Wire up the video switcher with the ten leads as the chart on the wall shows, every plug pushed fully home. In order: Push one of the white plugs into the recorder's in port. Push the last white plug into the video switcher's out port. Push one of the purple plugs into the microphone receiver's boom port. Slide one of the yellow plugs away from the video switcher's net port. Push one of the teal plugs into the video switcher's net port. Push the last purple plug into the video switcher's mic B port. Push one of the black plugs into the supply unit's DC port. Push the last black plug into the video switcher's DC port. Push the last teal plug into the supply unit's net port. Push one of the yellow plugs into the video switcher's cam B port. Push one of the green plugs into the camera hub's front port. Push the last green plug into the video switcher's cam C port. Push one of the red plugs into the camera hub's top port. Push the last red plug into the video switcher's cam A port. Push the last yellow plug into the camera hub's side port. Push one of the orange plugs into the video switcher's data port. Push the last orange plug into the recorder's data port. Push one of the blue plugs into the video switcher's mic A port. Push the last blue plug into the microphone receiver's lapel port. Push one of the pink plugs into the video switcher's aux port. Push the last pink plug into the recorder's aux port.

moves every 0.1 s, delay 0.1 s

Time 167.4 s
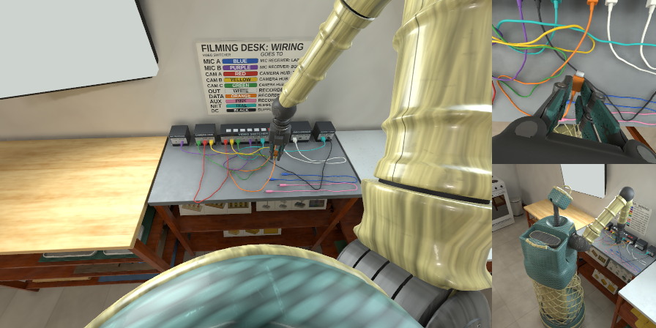C549 R537650398500600500598500482017e568486351 E476549

R549500539501491499500
R548500539501491499500
R547500538501491499500
R546501537501492500500e541525499
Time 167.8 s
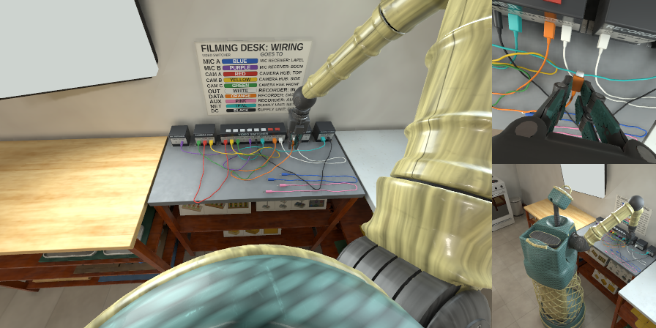C549 R559651415500600501600500496017e592496351 E476549

R538504530501493500500e532524501
R527510523501495499500e518521505
R512519515
R503527508
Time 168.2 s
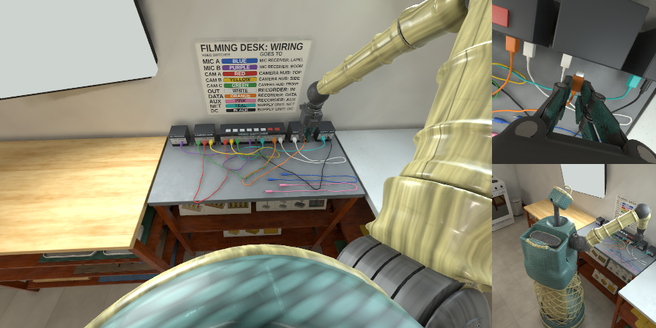C549 R573654428500600501600500505017e606506352 E476549

R499524503
R499516502
R499507501
R499503501
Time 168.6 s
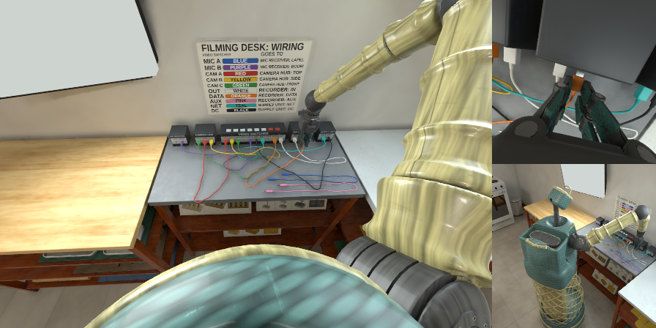C549 R574663430500600502600499505017e605513358 E476549

R499500501
hold
hold
hold
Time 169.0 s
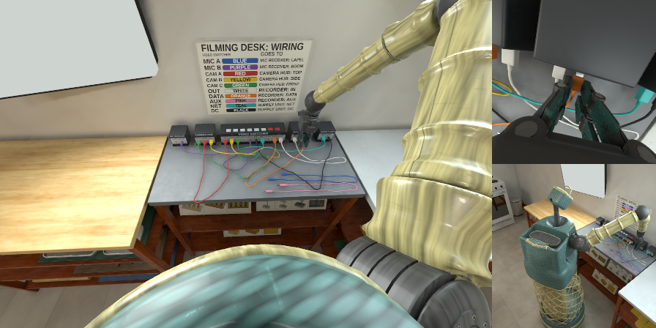C549 R574663430500600502600500505017e604513358 E476549

hold
hold
R499499501
R498499502
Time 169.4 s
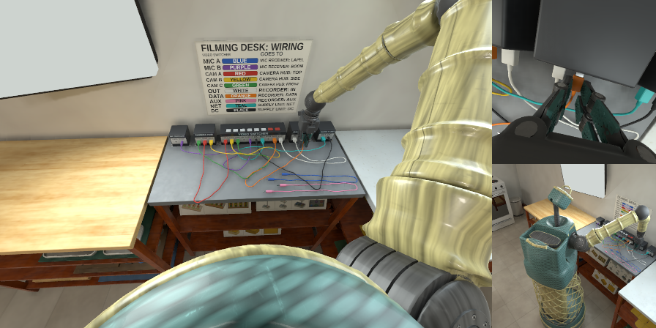C549 R574663430500600502600500505017e604513358 E476549

R498499504
R499499506
R500500506
R499500508
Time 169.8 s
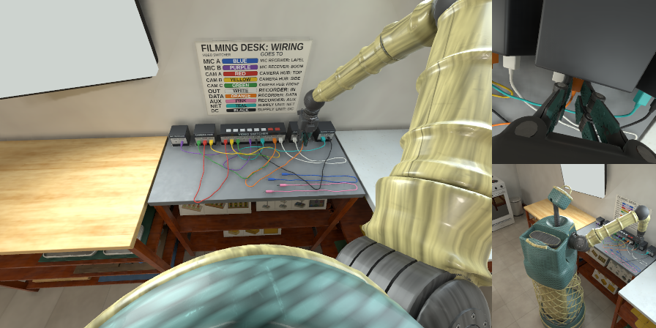C549 R573663432500600501600500505017e604514359 E476549

R499500509
R499501509
R499501508
hold
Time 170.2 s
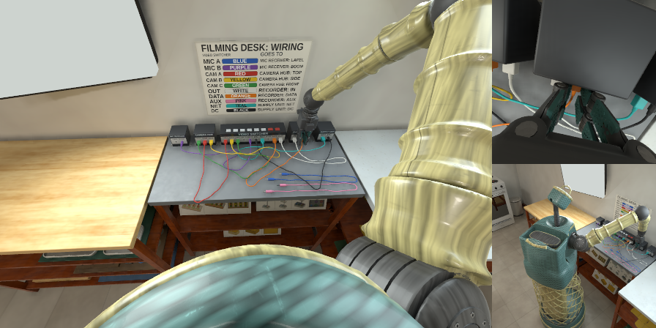C549 R573663434500600501600500505017e603515360 E476549

R499501504
R499501502
R499501500
R499501499
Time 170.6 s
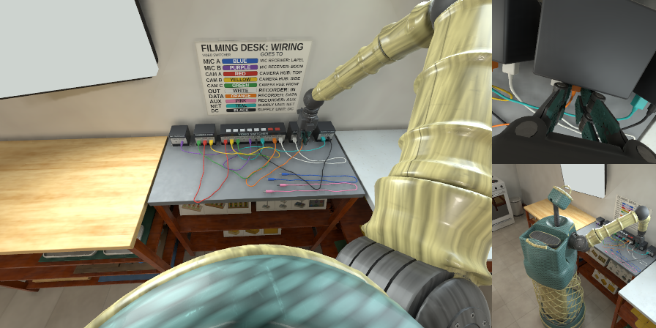C549 R573663434500600501600500505017e603515360 E476549

hold
hold
R499500499500499501510
R499500499500499501506
hold
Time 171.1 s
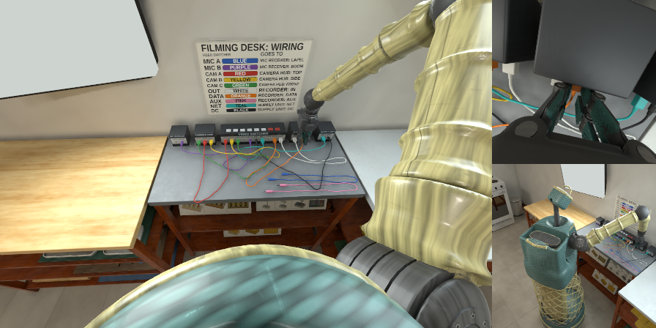C549 R573663434500600502600500505018e604515359 E476549

hold
R499497499e503500499
R500491499e504497496
R498486495500497500500e505492493
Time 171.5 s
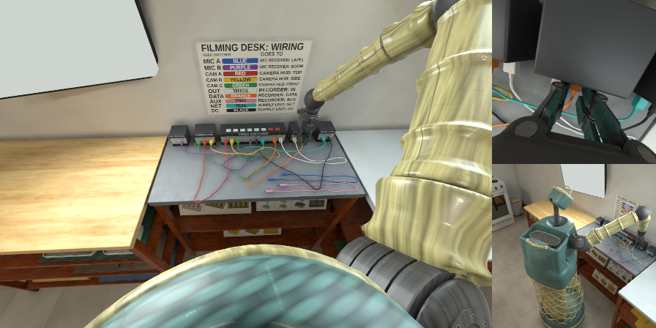C549 R573663433500600502600500506022e604515359 E476549

R494485485500491500500e506489490
R489489473500482499527e509488487
R484496463500471499500e511490487
R480499457499463500500
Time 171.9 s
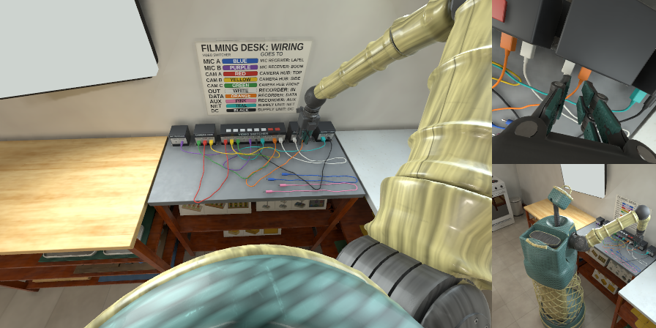C549 R571658427500600502598500520023e607510354 E476549

R478500455499459500500
R477499456499458500500e511496490
R476499456499458499500e510498491
R477500456499458499500e508498493
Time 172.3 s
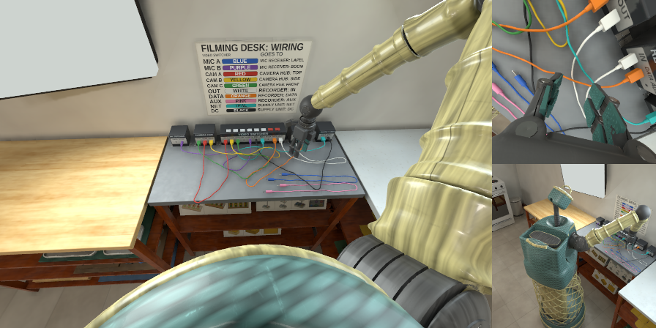C549 R562658408499600501569500573050e612507349 E476549

R478500457499459500500e505498495
R480499463499465500500e503498497
R485500472499474500500
R491501483499484500500
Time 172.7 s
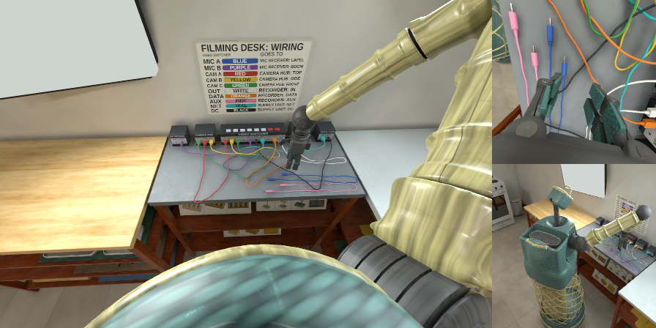C549 R552658390500600501515499599050e613505347 E476549

R496502493500493500500
R499502498
hold
hold
